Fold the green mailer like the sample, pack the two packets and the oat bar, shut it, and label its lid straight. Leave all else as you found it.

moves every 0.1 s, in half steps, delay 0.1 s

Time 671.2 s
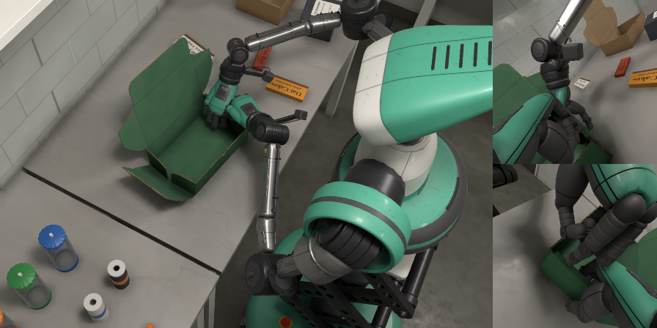C559 R506826481506599511454512412015t515532624i521562625m504562626r487562622l473564609e590755516 L517810472484594530545534417000t521456580i517452624m506457574r490460566l478461560e532801356

Li500501500
L502500499
Li500501500
Ri499500500
L502500499
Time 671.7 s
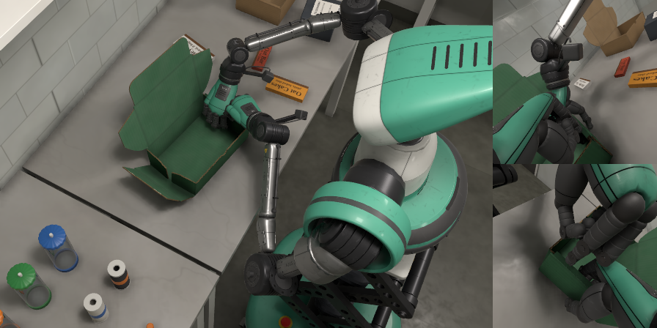C559 R506826481506599511454512412014t515532624i522562625m504562626r487562622l473564609e590755516 L517810471484594530545534417000t521456580i517452625m506457574r490460566l478461560e532801356

hold
hold
L500510500
L500522500
L500532500
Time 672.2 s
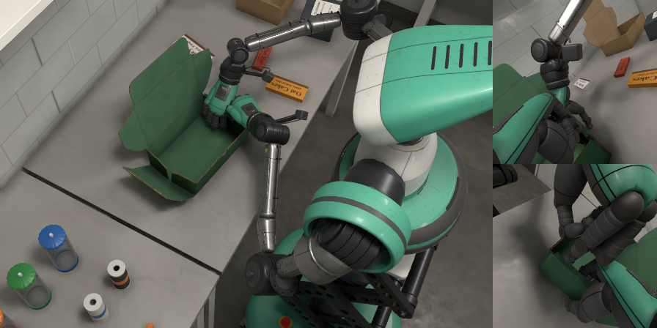C559 R506826481506599511454512412014t515532624i521562625m504562626r487562622l473564609e590755516 L517810472483594530545534417000t521456580i517453624m506457574r490460566l478461560e532802356

L500540500i500498501
L500542500
L498542501
hold
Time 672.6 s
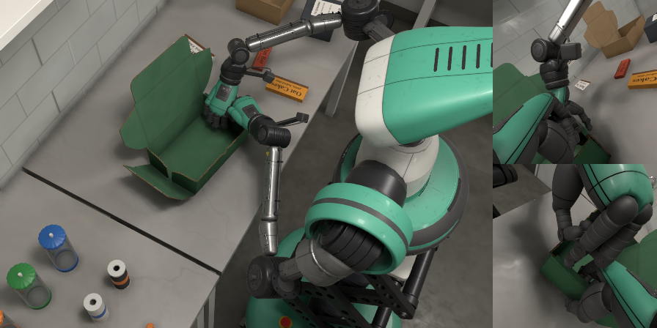C559 R506826480506599511454512412014t515532624i521562625m504562626r487562622l473564609e590755516 L518810471483593533544537418000t521456580i517451625m506457574r490460566l478461560e533802355

hold
Li500502499
hold
Li500503499
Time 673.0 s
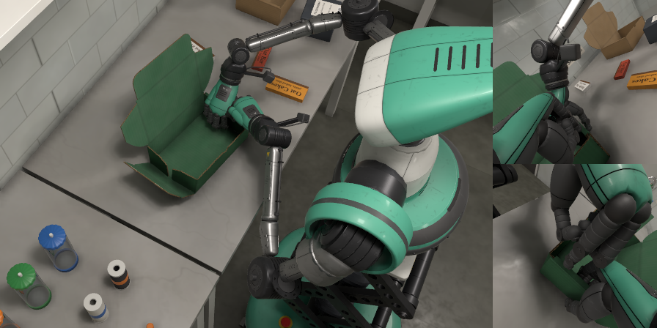C559 R506826481506599511454512412014t515532624i521562625m504562626r487562622l473564609e590755516 L518810472483593533544538418000t521456580i517450625m506457574r490460566l478461560e533802355

L494540501i499500500
L494536501i500501500
L494528501i501504499
L493522499
